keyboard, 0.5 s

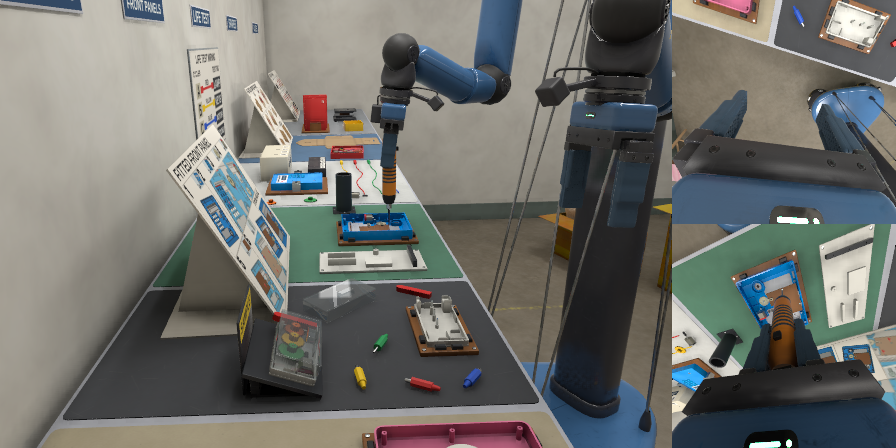R 108 247 1144, -11 99 1, -12 0 -99, 29. L 310 196 618, -7 99 -9, -12 8 99, 94. Base. Camera 1227, -1 32 95, 100 2 0

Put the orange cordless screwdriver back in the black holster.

R> a16 r41 w53 j4 x28
